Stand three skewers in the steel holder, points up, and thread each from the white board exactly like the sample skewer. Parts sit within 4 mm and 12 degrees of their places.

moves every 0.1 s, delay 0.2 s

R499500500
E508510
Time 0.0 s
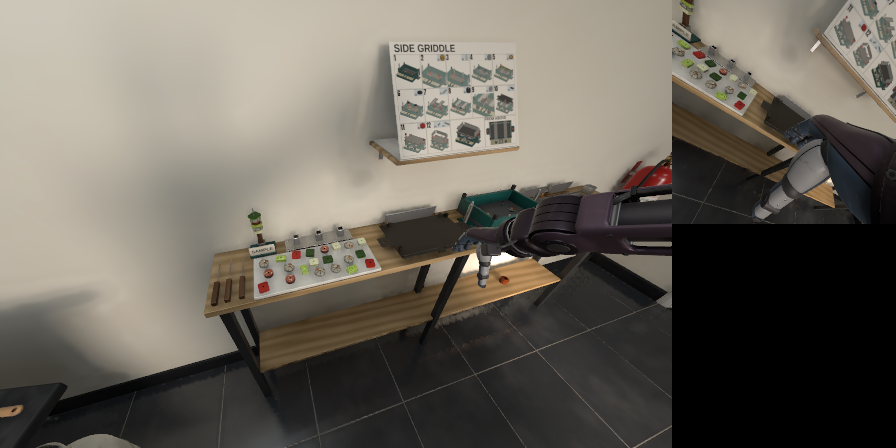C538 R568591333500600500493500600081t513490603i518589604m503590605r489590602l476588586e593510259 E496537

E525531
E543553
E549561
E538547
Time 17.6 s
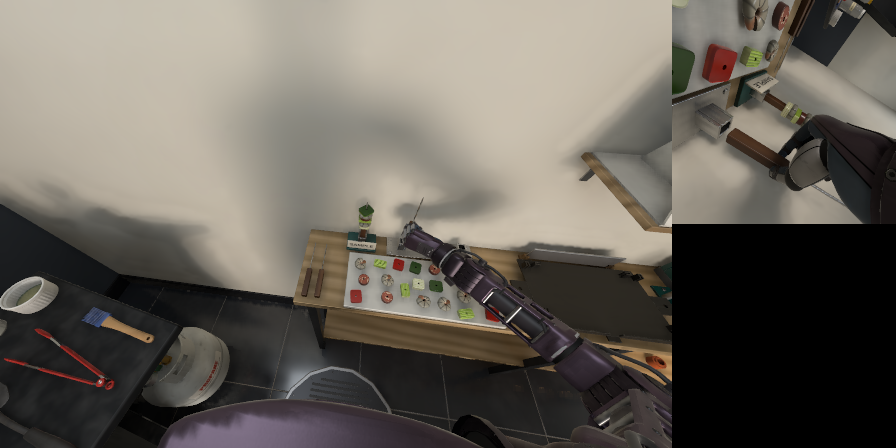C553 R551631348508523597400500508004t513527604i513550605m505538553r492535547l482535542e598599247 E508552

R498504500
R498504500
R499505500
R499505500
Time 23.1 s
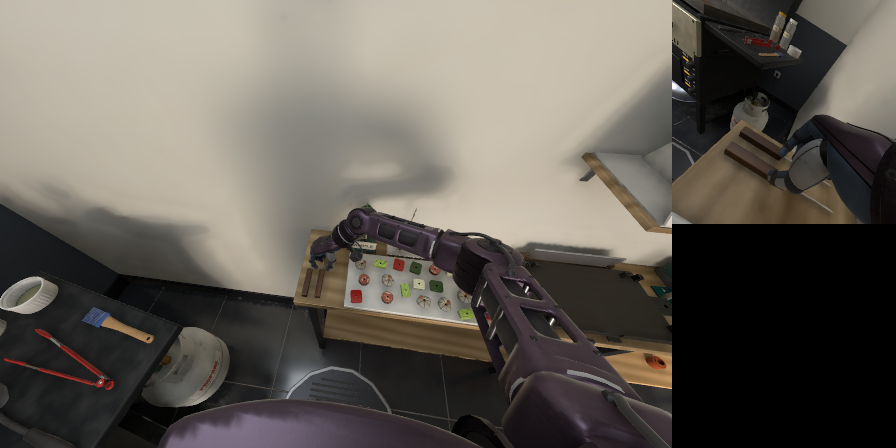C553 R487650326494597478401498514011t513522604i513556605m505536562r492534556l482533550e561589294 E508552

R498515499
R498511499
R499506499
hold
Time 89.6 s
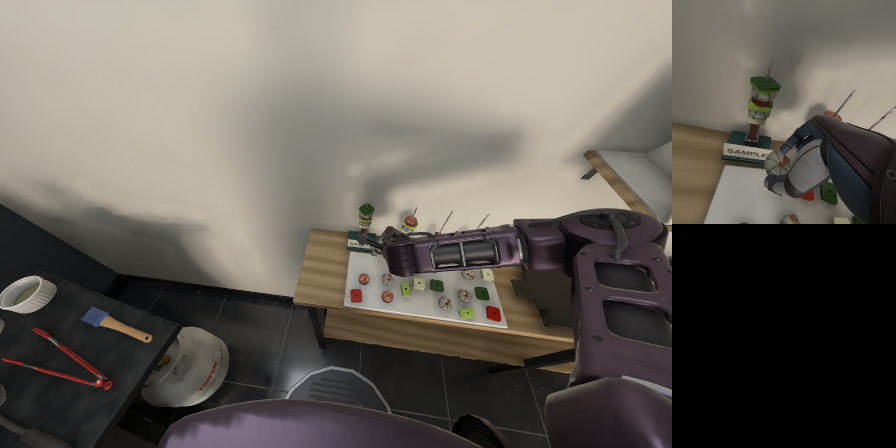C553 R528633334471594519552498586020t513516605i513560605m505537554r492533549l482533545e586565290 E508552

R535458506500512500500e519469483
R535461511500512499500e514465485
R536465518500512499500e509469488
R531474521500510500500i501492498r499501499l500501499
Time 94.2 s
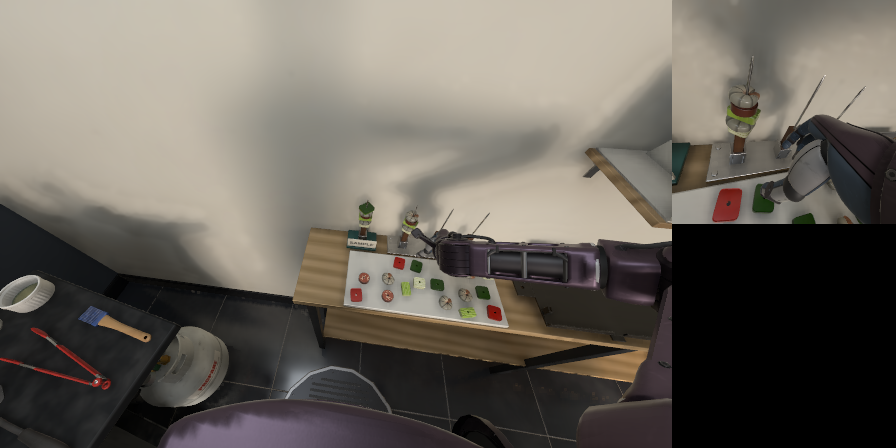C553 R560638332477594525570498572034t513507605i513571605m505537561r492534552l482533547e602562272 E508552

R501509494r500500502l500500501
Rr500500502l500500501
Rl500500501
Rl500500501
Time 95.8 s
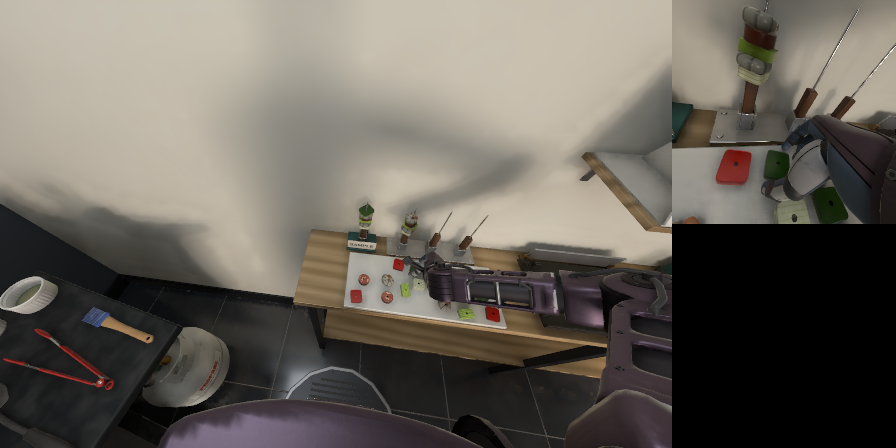C553 R559657330476594524567498574029t513510605i513566605m505537562r492534556l482533550e599576272 E508552

Rt500504500
Rt500504500i500501500
Ri500497500r500500499
Rt500507499i501491499m500500498r500500498l500500498
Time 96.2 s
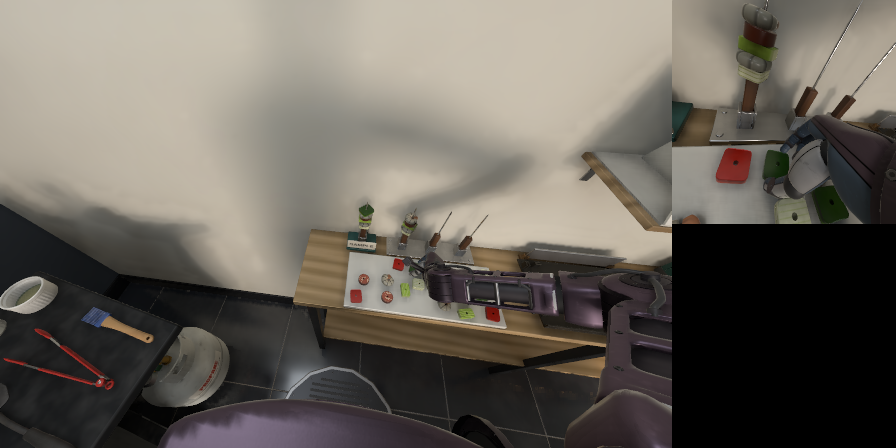C553 R558657330476594524567498574024t513513605i513562605m505537562r492534556l482533550e598576272 E508552

Rt500507498i501490498m500500497r500500497
Rt500510498i501489498
Rm500500497r500500498l501500498
R499493500r500500498
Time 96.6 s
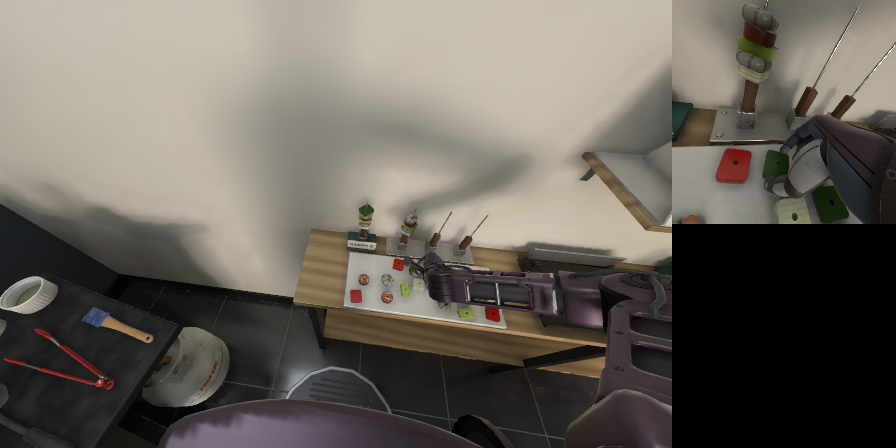C553 R558657330476594524567498574021t513515604i513560605m505537560r492534554l482533548e598576272 E508552

R499482500t501510499m500500497r500500498l501500498
R498467501r500500498l500500498
R497455503501501499500e509476498
R496448505500503500500m500500498r500500498l500500498e507473500
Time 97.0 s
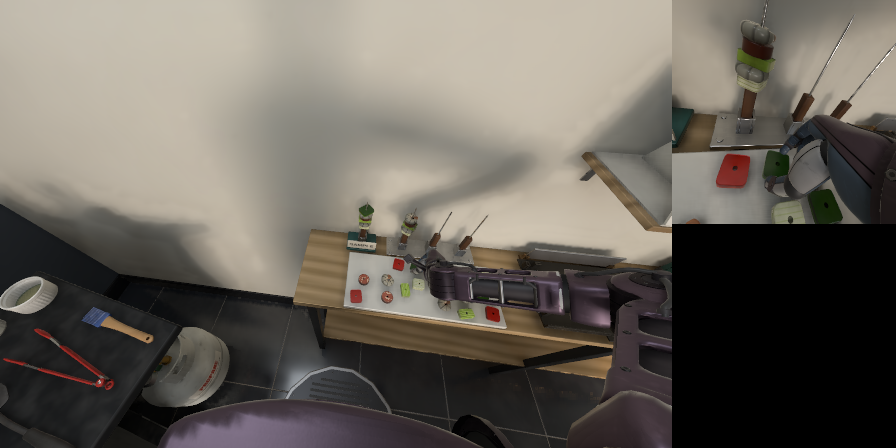C553 R558652330476594524567498574020t513515604i513560605m505537557r492534551l483533546e599575271 E508552

R495446507500504500500e505473501
R494446508500504500500e503474502
R494446509500503500500m500501498r500501498l500501499e501474503
R494449513500503500500e499471506
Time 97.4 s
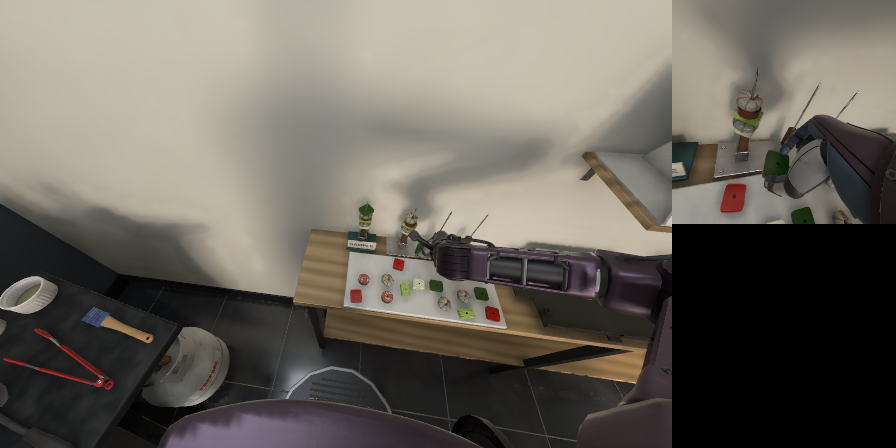C553 R557632332477594526570498571020t513515605i512560605m505537555r492533549l482533544e602565271 E508552

R495453521500503500500
R496464525500503500500
R498476524500503500500e489470514
R499487517e489474512
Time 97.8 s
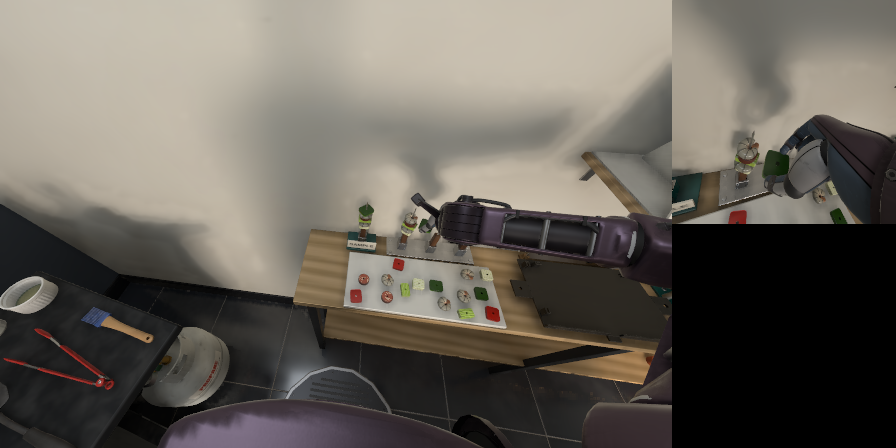C553 R556612339478594527573498568021t513516605i512560605m505538553r492534548l482534543e602554274 E508552

R500494508e495486505
R499499501
hold
hold
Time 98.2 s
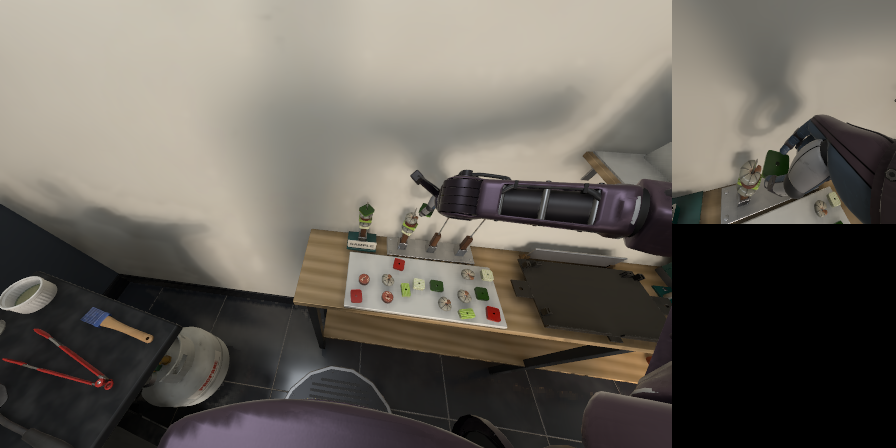C553 R556607345479594527575498567021t513516605i512560605m505538553r492534548l482534543e598546278 E508552

hold
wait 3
R495501504
R491502510t499509498r500501499l500501499
R488502514
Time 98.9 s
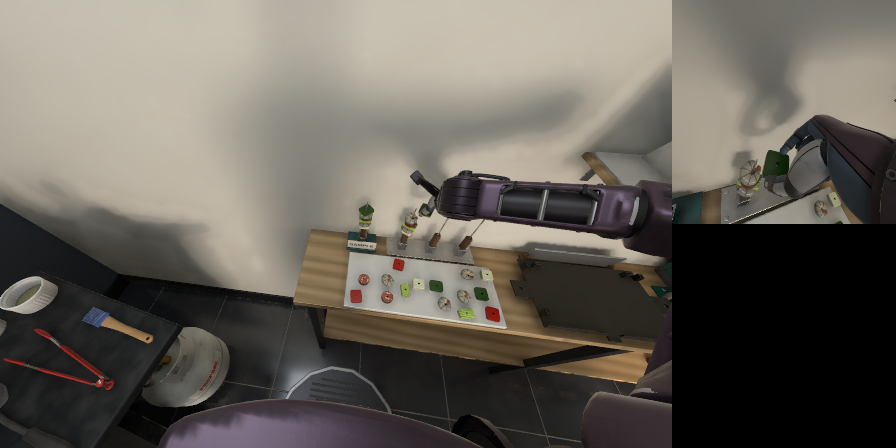C553 R555607345479594527575498567021t513516605i512560605m505538553r492534548l482534543e598546278 E508552

R488503513
R492504507
R496505502
R499507500
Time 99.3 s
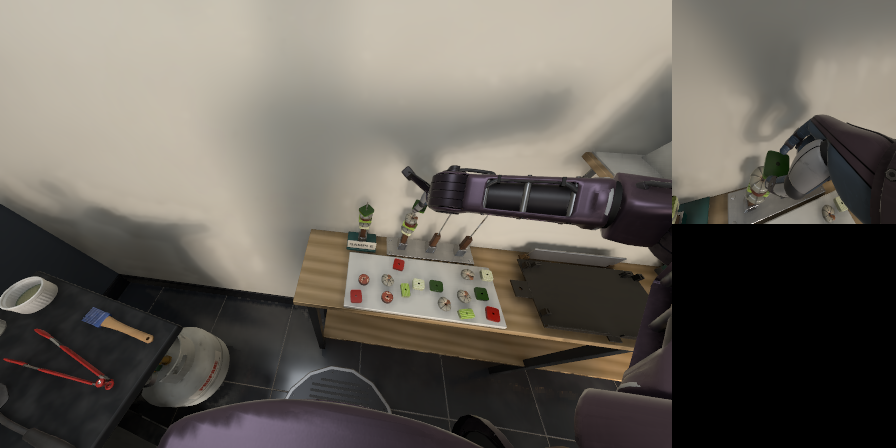C553 R552609349479594527575498567021t512515604i512560605m505538553r492535547l482535542e594547282 E508552

R499511499
R499518499
R499522499
R499521499e496510504
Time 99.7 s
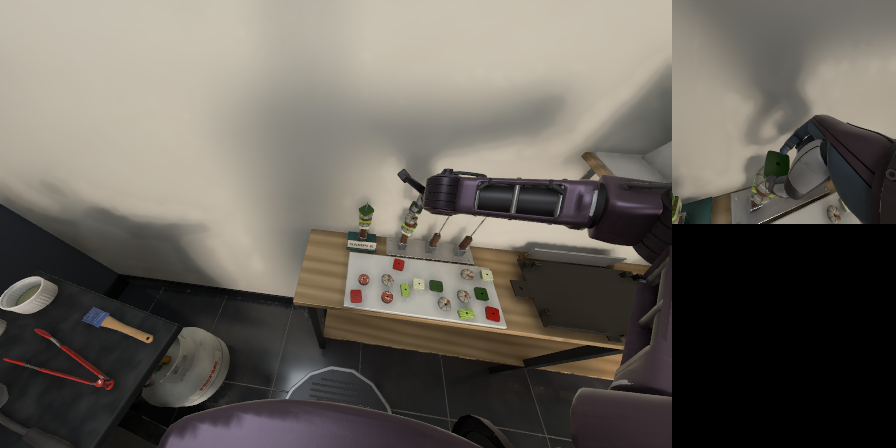C553 R551612350479594527575498567021t512515604i512560605m505538553r492535547l482535542e593549284 E508552

R499515499
R499507499
R499502499
hold
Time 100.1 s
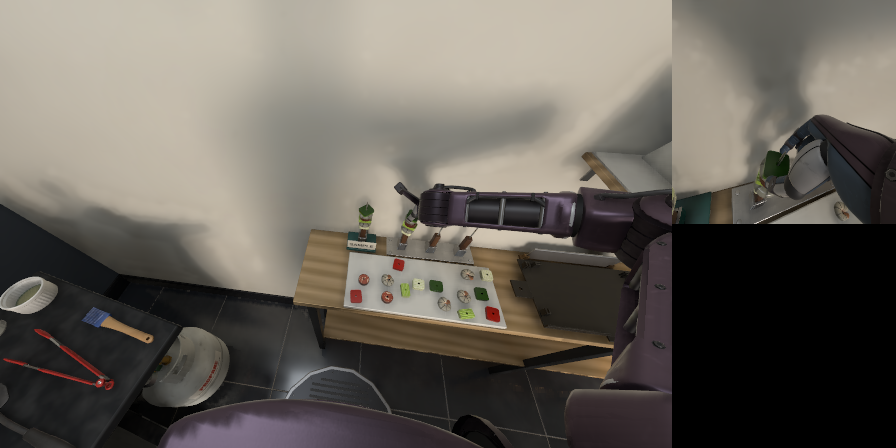C553 R551620350479594527575498567021t512515604i512560605m505538553r492535547l482535542e592553285 E508552

hold
Rt501507499i501493499r499501500
R499500500500499500500t500502500i500498500r500501500
Rt500499500i500501500r500499500
R500500498t500497500i500503500r500499500
R506500490t500495500i500505500
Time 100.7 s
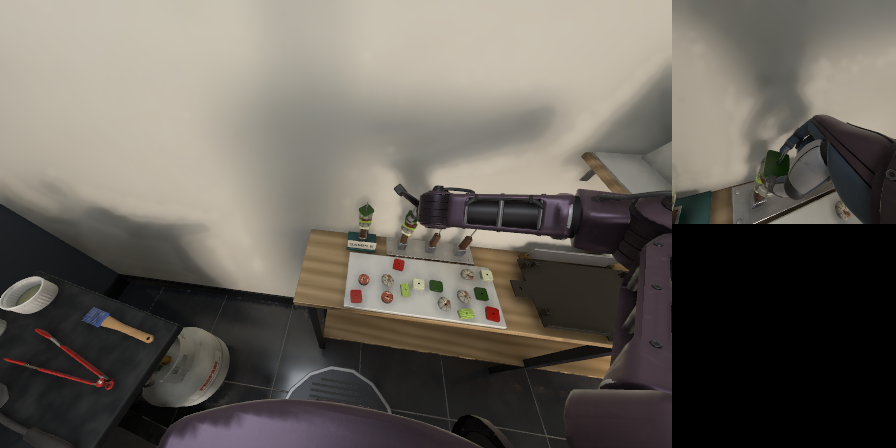C553 R551620350478594527574498567021t512515604i513560605m505538553r492536547l482535542e592553285 E508552

R513500482t500499500i500503500m500499502r500500502l500500501
R517505474500495500500t500498500i500504500m500499504r500499503l500500502
R516513469500490500500m500500505l501498503
R511522468500485500500m500500505r500499505l500499503
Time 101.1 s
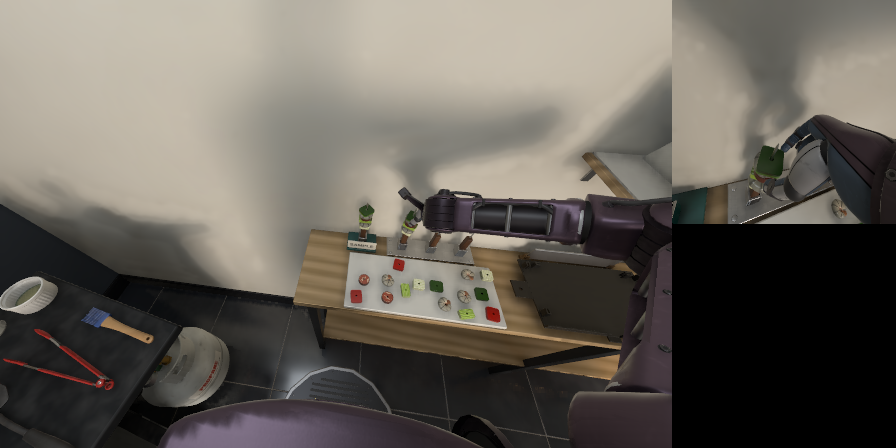C553 R554621347478594527574498567027t512511604i512565605m505537553r492535547l482535543e596553281 E508552

R506526470500483499500i500501500m500500505e517509474
R504529471500481499500m500500504l500500501e515513473
R503529472500481500500r500500502l500500501e514517471
R504530472500482500500l500500501e513518470
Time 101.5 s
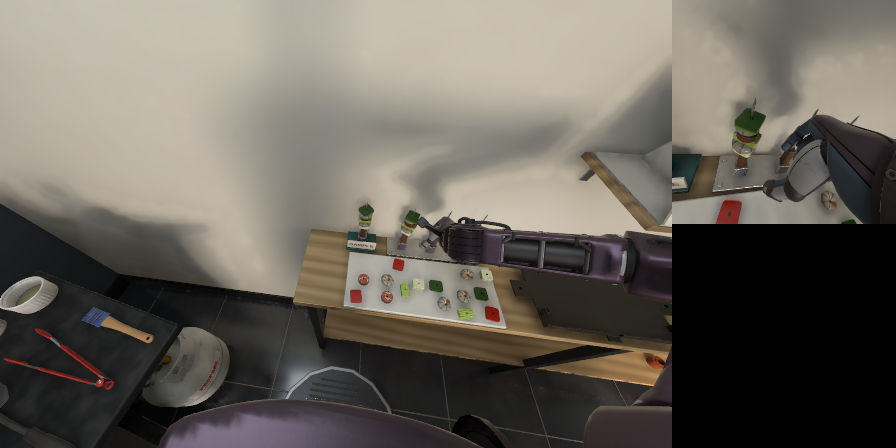C553 R559628335474594523561497580029t512511604i512567605m505537560r492533553l482534546e604556270 E508552

R505529472500482500500m500500501l500500501e510513474
R504528473500483500500r500500501l501499503e507510479
R503525476499484500500
R502518483499488500500
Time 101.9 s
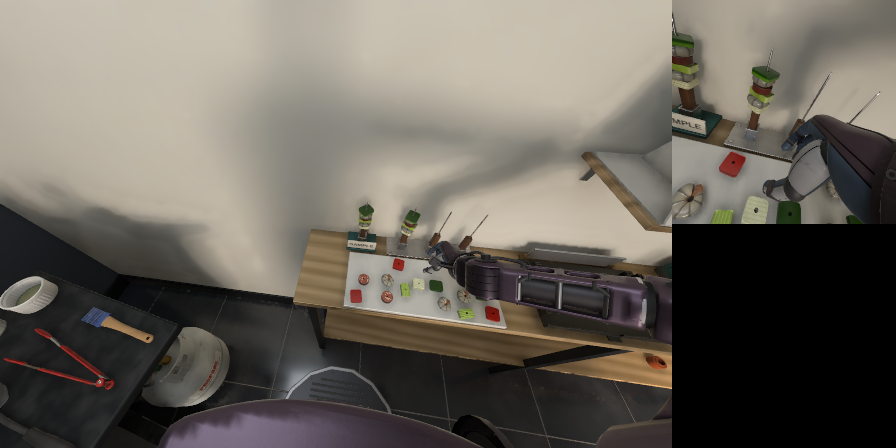C553 R561640323470594515538497592029t512511604i512567605m505537562r492533554l482534547e609563260 E508552

R501511489500493500500l500500501
R500505495500497500500
hold
hold
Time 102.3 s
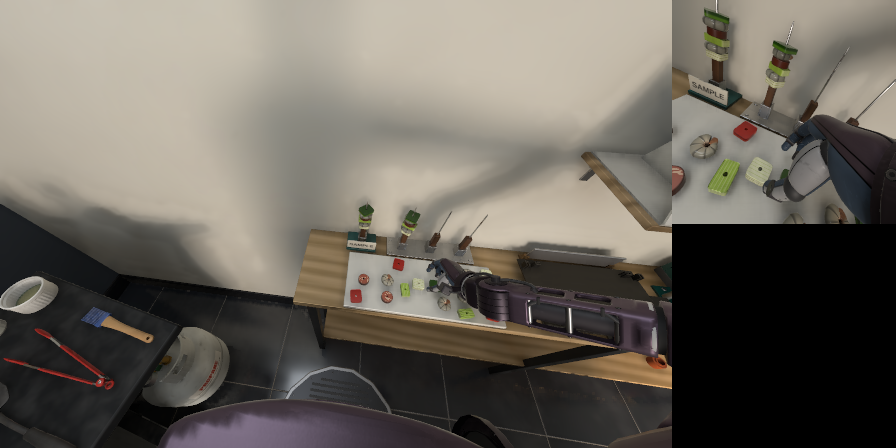C553 R562648316467594509522498598029t512511604i512567605m505537562r492533555l482533550e610565254 E508552

hold
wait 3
R499499501
hold
hold
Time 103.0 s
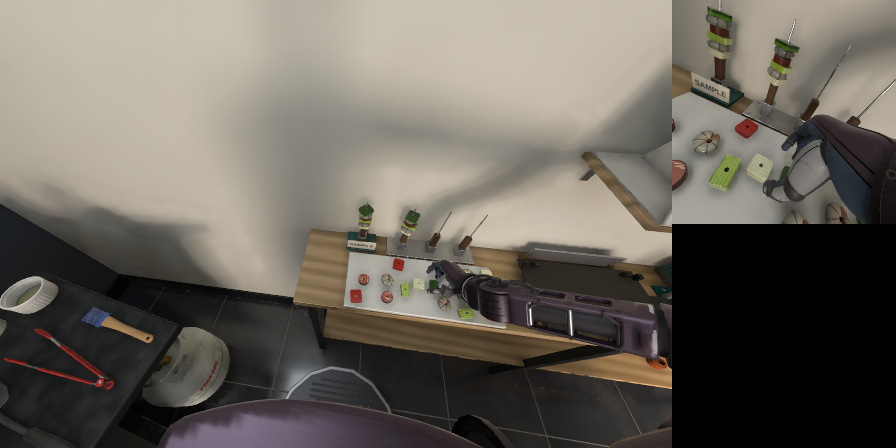C553 R562649315467594509521498598029t512511604i512567605m505537562r492533555l482533550e610565254 E508552

R499500500
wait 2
R491507501
R484515503500501500500
R485520503
R492519502t500505500i500495500
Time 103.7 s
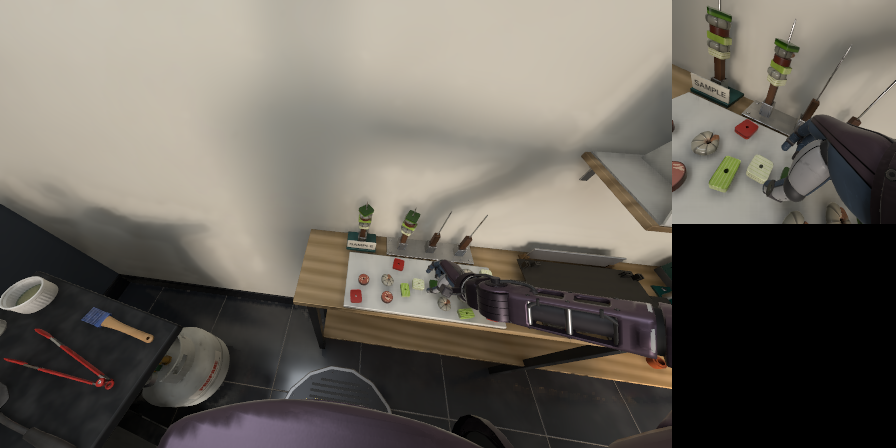C553 R561649316467594509521498598029t512511604i512567605m505537562r492533555l482533550e610566255 E508552

R498512500
R499504499501499500500t500505500i500495500
Rt500504500i500495500
R499499500t500504500i500495500
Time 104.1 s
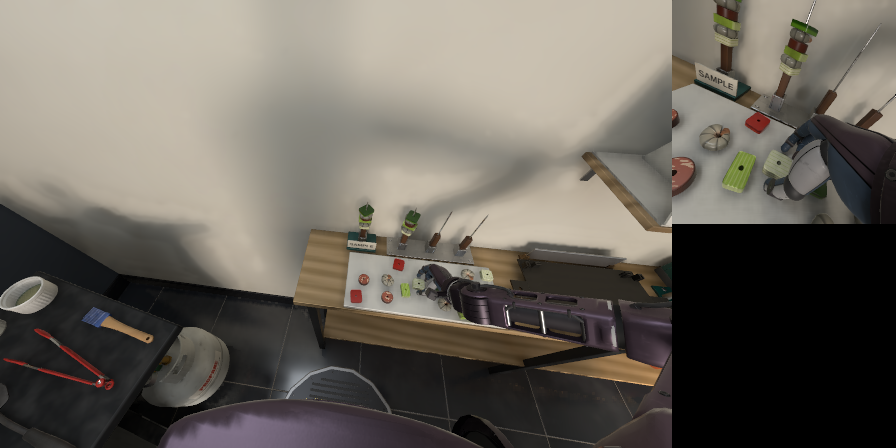C553 R558657317467594509522498598024t512514604i512564605m505537562r492533555l482533550e607572259 E508552

Rt500504500i500495500
Rt500504500i500495500
Rt501500500i500498500
Rt501505499i501494498m500500499r500501499l500500499
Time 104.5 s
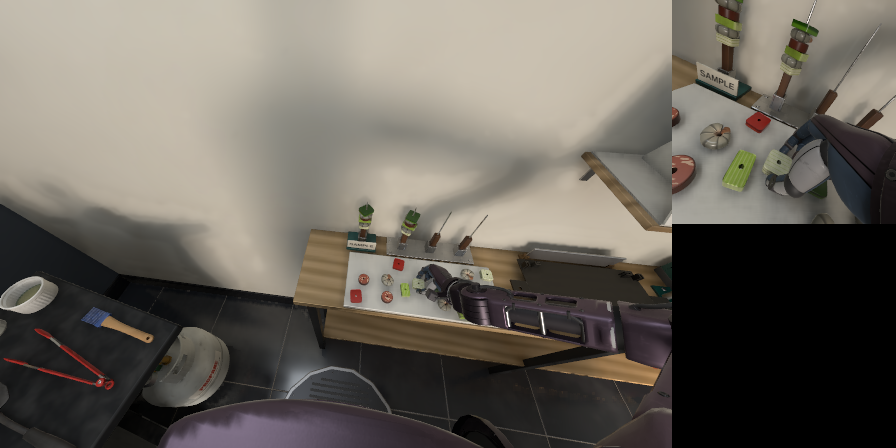C553 R557657317467594509521497598018t512518604i512559605m505537562r492533555l482533550e607572259 E508552

Rt501509498i502491497m500500497r500500498l500500498
Ri501492498r500500497l501500498
Rt500510498i501492498m500500497l501500498
R499494500m500500497r500500498l501500498
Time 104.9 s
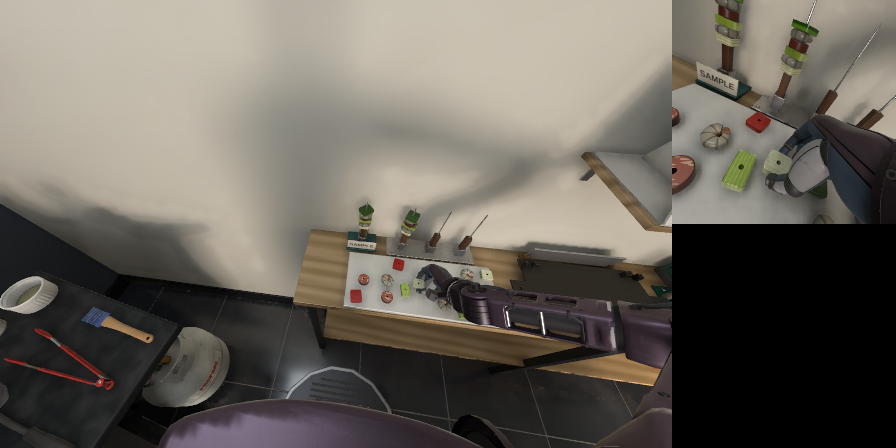C553 R557657317467594509521497598016t513518604i513557605m506537561r492534554l482533549e607572259 E508552

R500483500r500500498l500500498
R503469503500502500500m500500497r500500498l500500498e507477496
R508459508500506500500e508475492
R512454513500510500500m500500498r500500498l500500498e508475490
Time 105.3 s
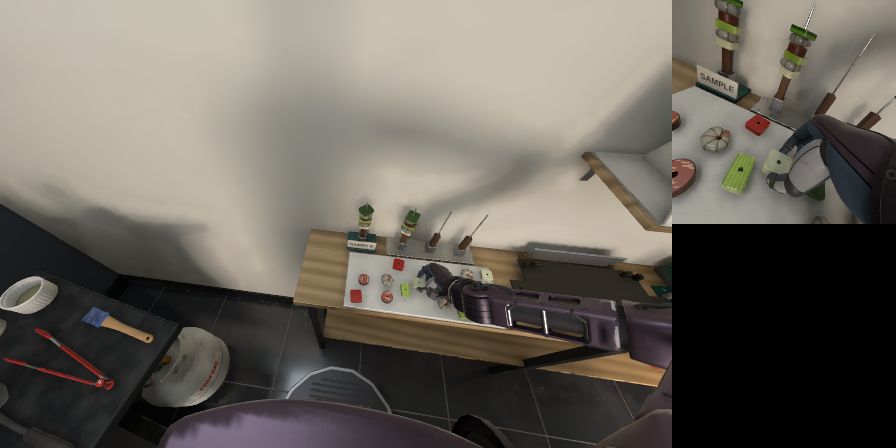C553 R557654317467594509521497598015t512519604i513557605m506537558r492533551l483533547e608570258 E508552

R516454516499512500500m500500498e507479488
R518455518500513500500e505480491
R519454520500513500500m500501498r500501499l500501499
R519455521500514500500
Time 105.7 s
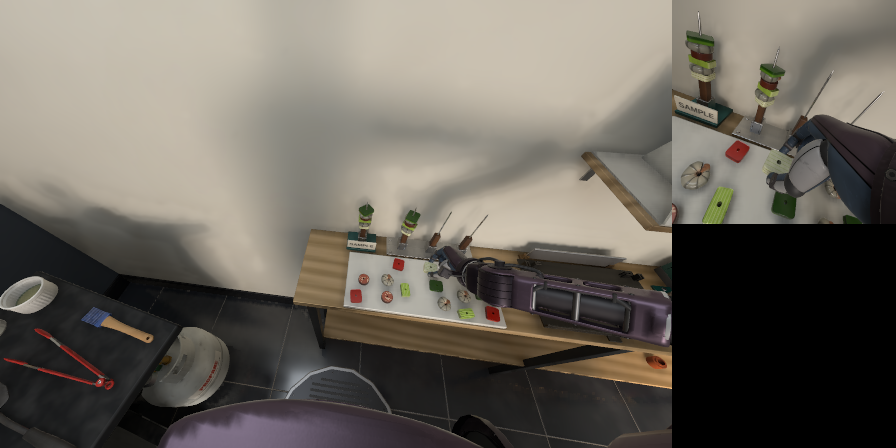C553 R562637322468594513532498595015t512519604i513557605m506537555r492533549l482533545e611561255 E508552

R519456522500514500500
R519460524500513499500
R520465529500512499500r499501499l500501499
R517474529500509500500e495487513
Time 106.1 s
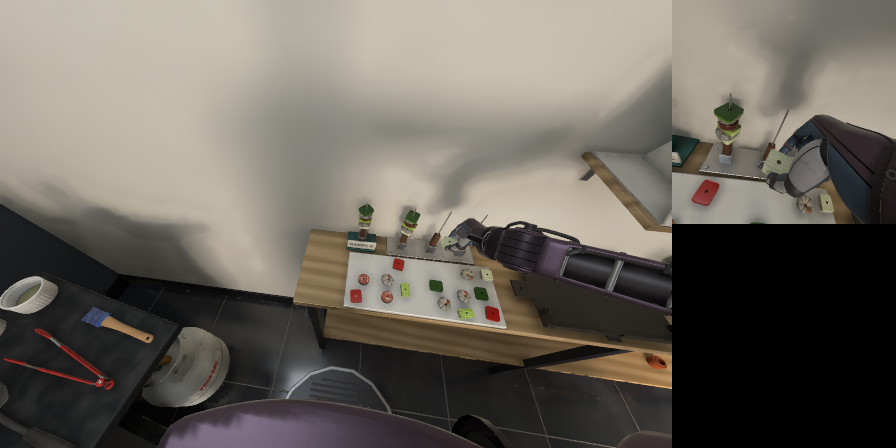C553 R570619330471594519549498587015t512519604i513557605m506538553r492534548l482534544e612553253 E508552

R512483525500506500500e495490513
R507490516500504500500e495493511
R503496507
Rt502508498r500501499
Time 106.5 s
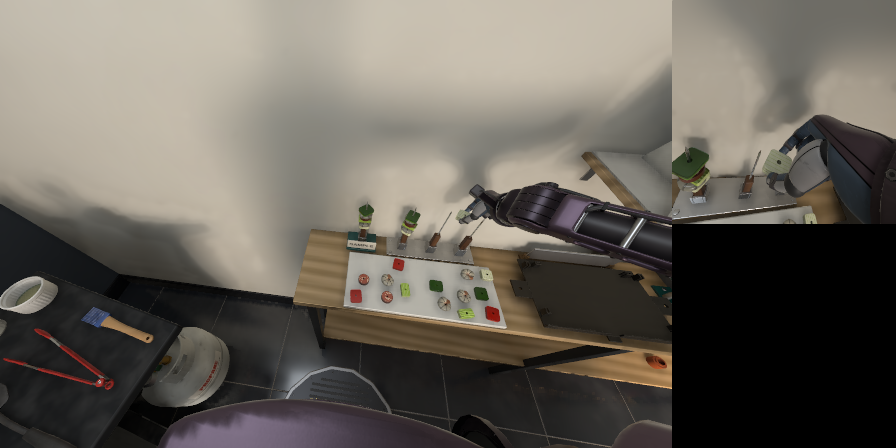C553 R578608341474594522560498580015t512519604i513557605m506538553r491535547l482535543e610548257 E508552

R499499499501500499500
hold
hold
hold
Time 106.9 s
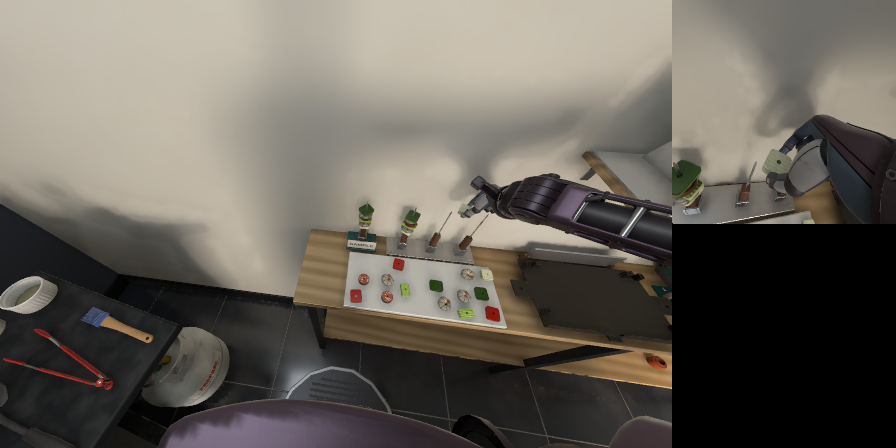C553 R579607343474594523562498579015t513519604i513557605m506538553r491536547l482535543e609547259 E508552

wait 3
R498500499t500508499
hold
R499500499
hold
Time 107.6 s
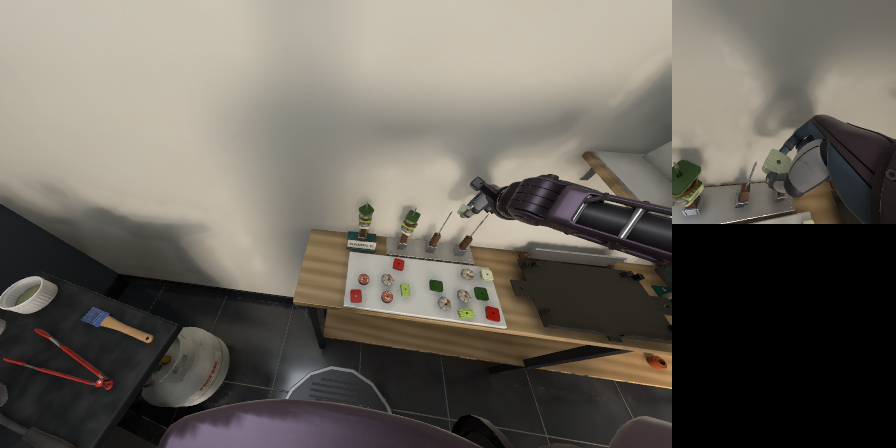C553 R579607343475594523562497579016t513519604i513557605m506538553r491536547l482535543e610547259 E508552

hold
R493501503
R488502507
R485502509
R486502509
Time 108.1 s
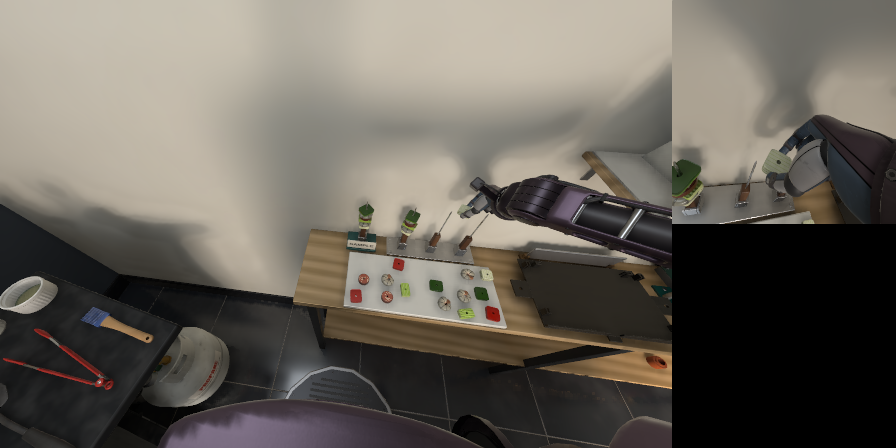C553 R578607343475594523562497579016t513519604i513557605m506538553r491536547l482535543e609547259 E508552

R491503505
R496505502
R499508499
R499512499
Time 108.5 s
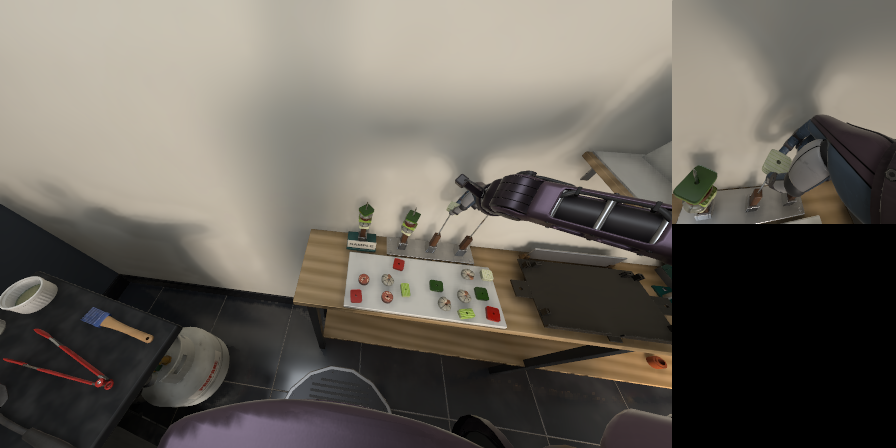C553 R574608347475594523562497579016t513519604i513557605m506538553r491536547l482535543e607548264 E508552

R498519499
R498527500
R499533500e496514507
R499536499e496514507
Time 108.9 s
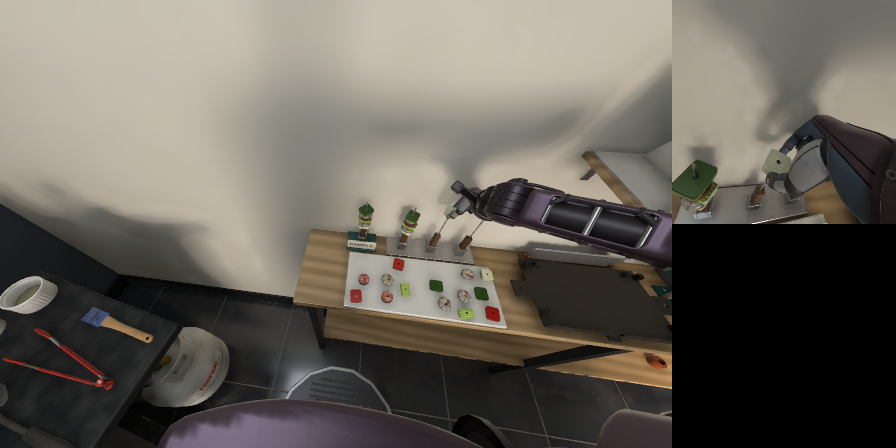C553 R573613347475594523562497579016t513519604i513557605m506538553r491536547l482535543e607550266 E508552

R499537499
R499534499
R499526499
R499517499
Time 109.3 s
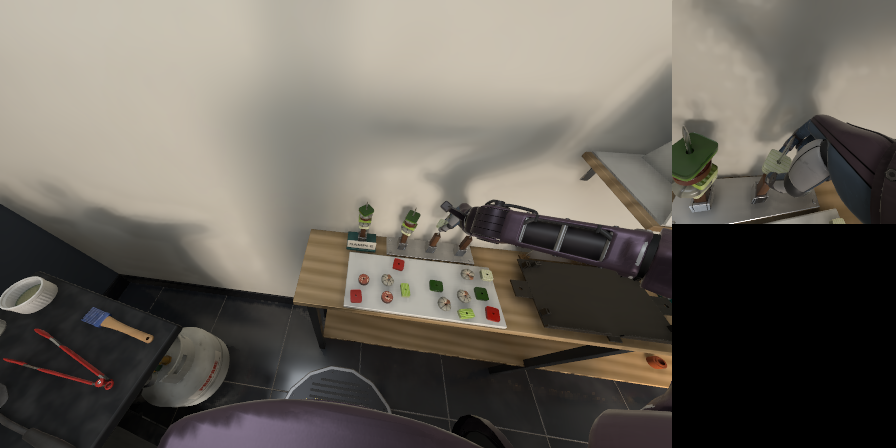C553 R573628347475594523562497579016t513519604i513557605m506538553r491536547l482535543e605556269 E508552

R499508499
Rt499509498
hold
hold
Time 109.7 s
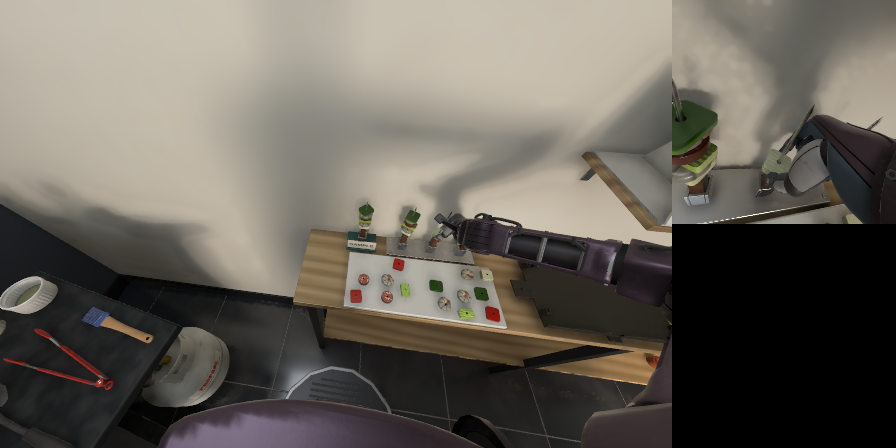C553 R573636347475594523562497579016t513519604i513557605m506538553r491536547l482535543e603561270 E508552

Rt500504499i500496499
R499499500500499500500t501500500i500499500
Rt501498500i500502500
R500499498t500496500i500504500
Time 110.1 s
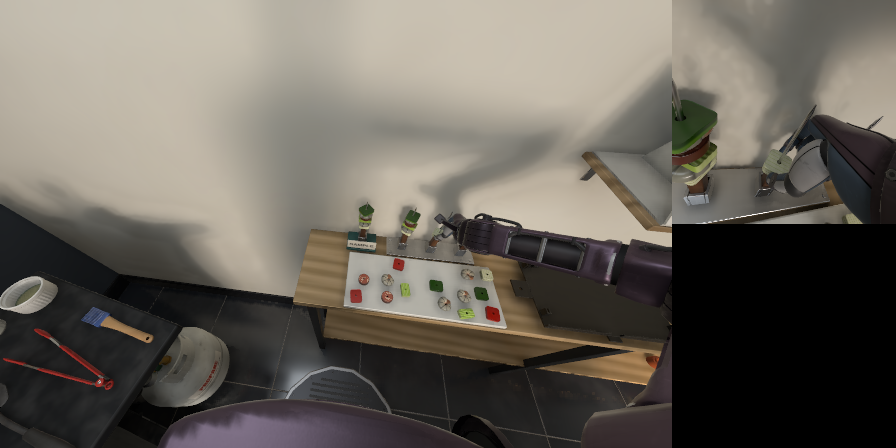C553 R573636347475594523562497579016t512519604i513557605m506538553r491536547l482535543e604561270 E508552

R507499491t500495500i500506500m500499502r500500501l500500501
R515499482t500498500i500503500m500499504r500498502l501498502
R516502467500501500500t500492500i500509500m500500505r500498505l500498504
R510507455500502500500m500500505r500499504l500499503e515500467
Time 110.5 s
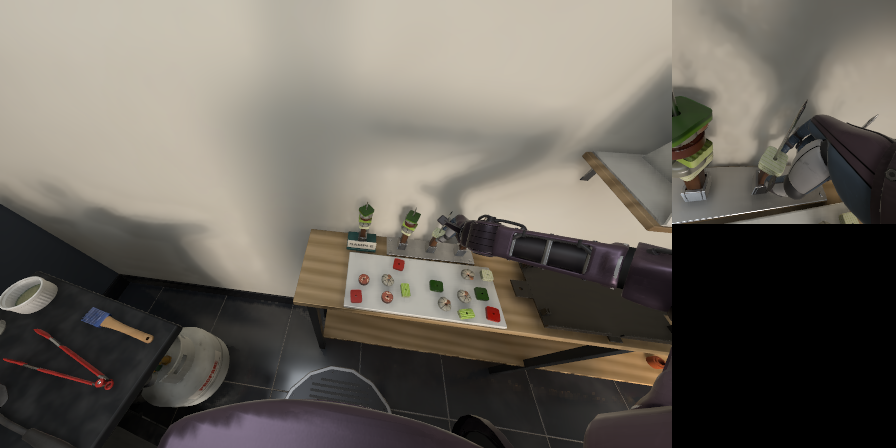C553 R576636344475594523561497579023t513515604i513562605m506537554r492536547l482535543e605561268 E508552

R502512448500503500500m500500505l500500502
R495515448500503500500t500498500i500503500r500500502l500501503
R491517448500503500500
R491517448500504500500m500500501r500500502l500500501
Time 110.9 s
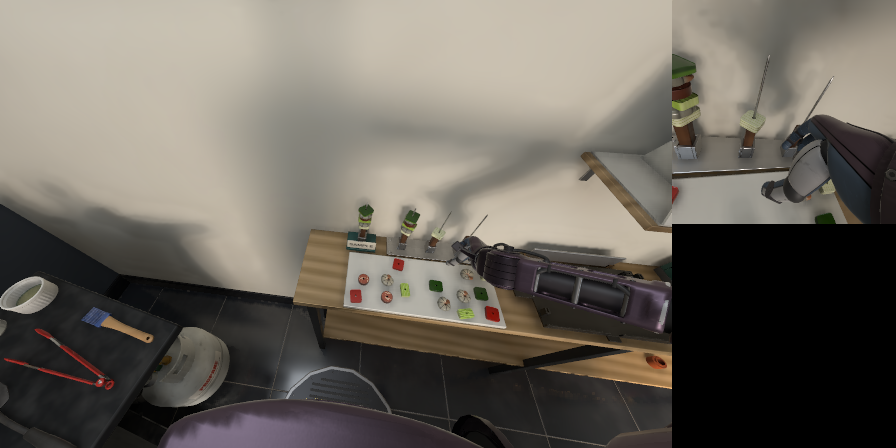C553 R579639327475594524564497577033t513508604i513570605m506537560r492534552l482533547e610562256 E508552

R492516450r500500502l500500501
R493515454499503500500
R494512465r500500502l501500501
R495508478500502500500l501499501
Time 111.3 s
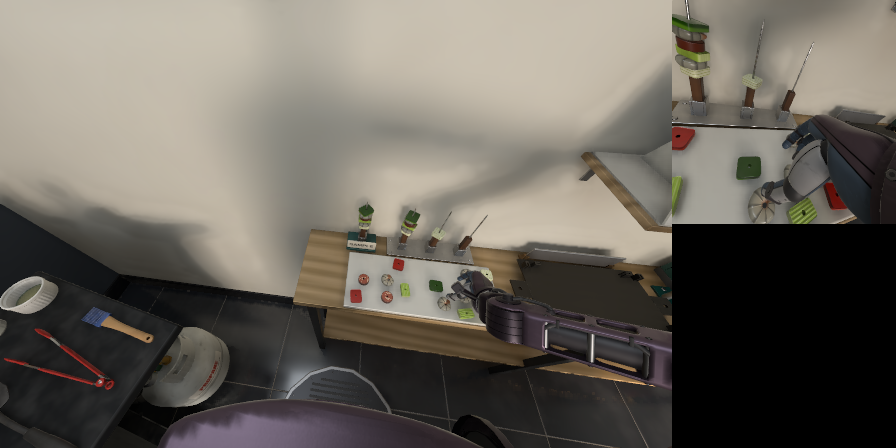C553 R576646307476594525567497574033t513508604i513571605m506537562r492534554l481534549e613566245 E508552

R497504490
hold
hold
hold
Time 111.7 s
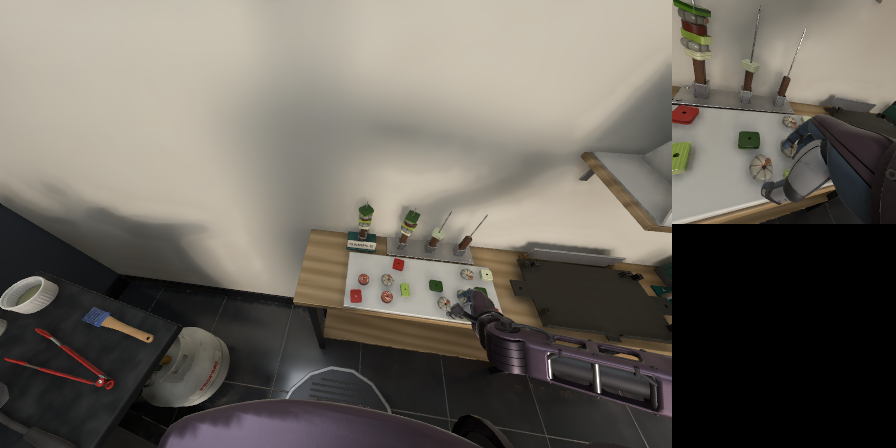C553 R575649299477594526569497573033t513508604i513571605m506537562r492534556l482533550e613568241 E508552

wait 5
R495504505
R492509509
R491513510
R493515507
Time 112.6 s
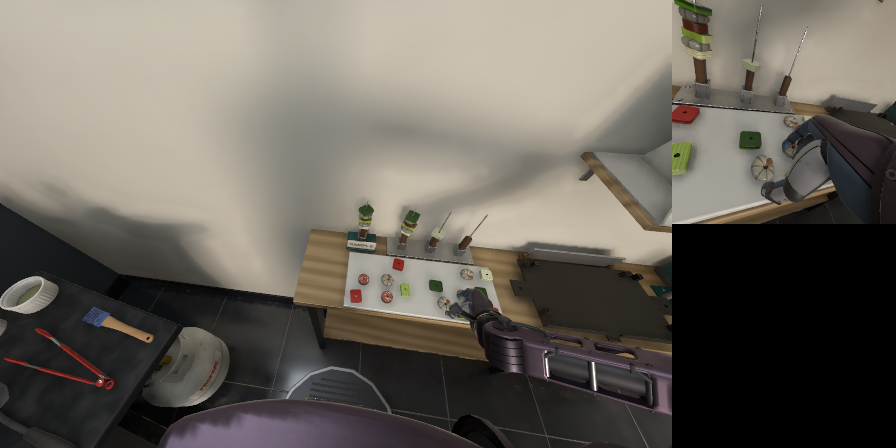C553 R574650300477594525569497573033t513508604i513571605m506537562r492534556l482533550e613568242 E508552

R495514503
R497512501t500506500i500494500
R499507500
hold
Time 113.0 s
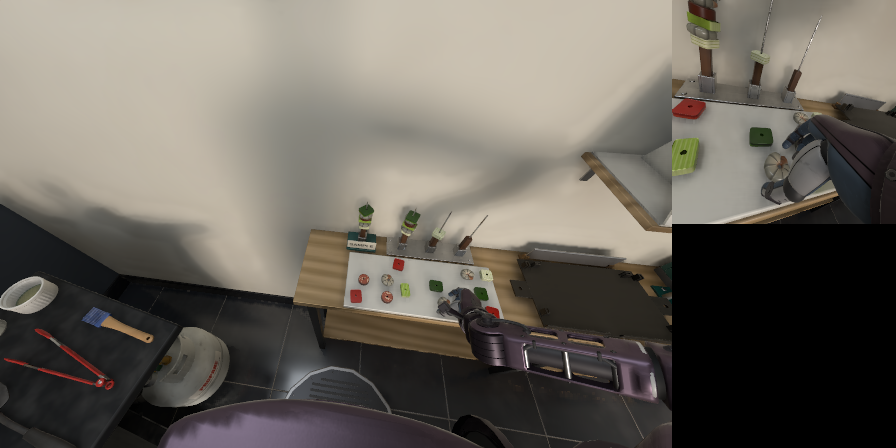C553 R572656302477594525569497573033t513508604i513571605m506537562r492534556l482533550e611573247 E508552

Rt500504500i500495500
Rt500504500i500495500
hold
Rt500504500i500496500
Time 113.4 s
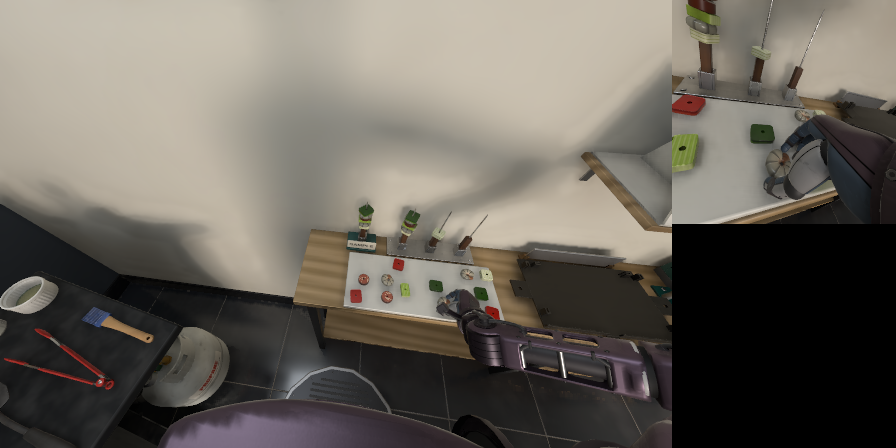C553 R572657302477594525569497573023t513514604i513563605m506537562r492534556l482533550e610574248 E508552

Rt500503500
Rt500504499i501496499m500500498r500500498l500500498
Rm500500497
Rt500506499i501494499r500500497
Rm500500497l501500498
R499493500r500500498
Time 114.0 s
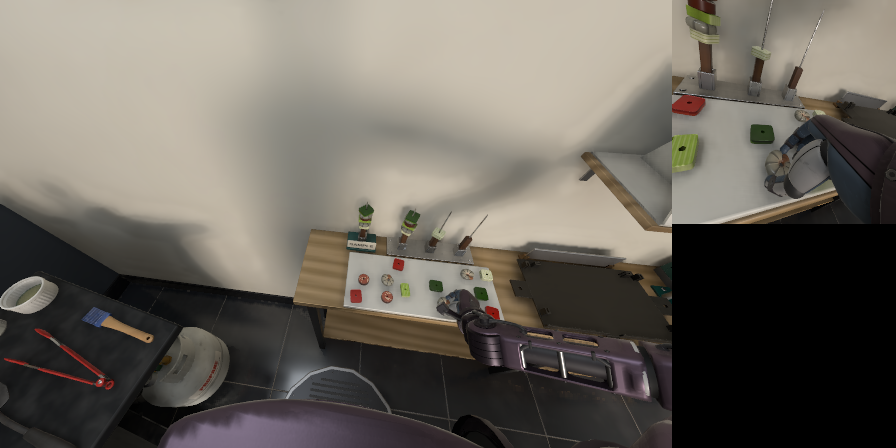C553 R572657302477594525569497573021t513516604i513561605m506537560r492534554l482533549e610574248 E508552

R499481501m500500498r500500498l500501498
R500468507t501506499i500494499m500500498
R502459517r500501498l500501499
R503456526t501507499l500501499
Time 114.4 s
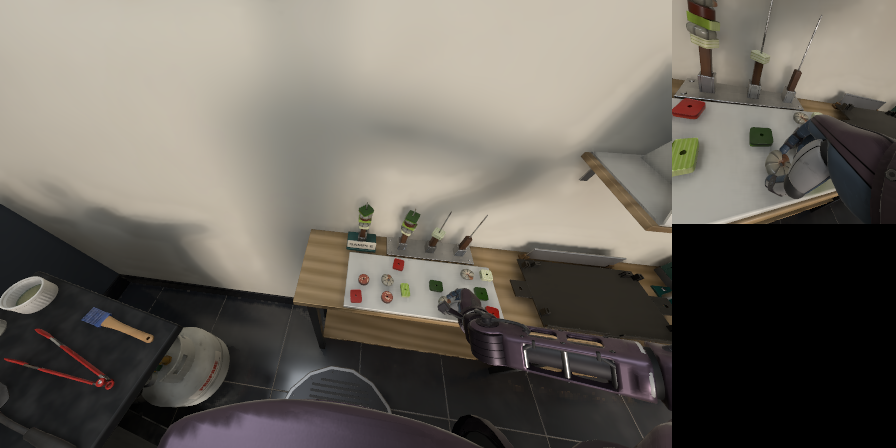C553 R572654302477594525569497573020t513516604i513560605m506537557r492534552l482533547e611572247 E508552

R503456532
R504457535m500500499r500501499l500500499e502480507
R503456536i501493499
R504457536
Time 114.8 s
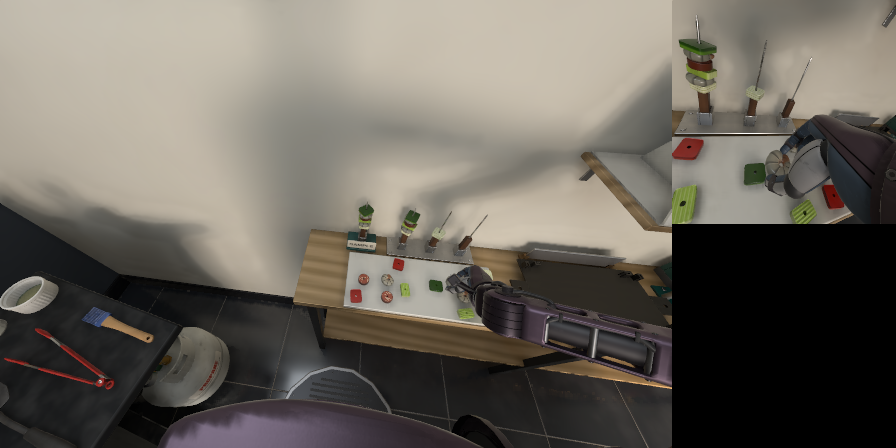C553 R573637312477594525569497573019t513517604i513560605m506537556r492534550l482534545e613565245 E508552

R504458536t500507499r500500499
R504461537l500500499
R504465540i501493499m500500499
R504472537500500500500
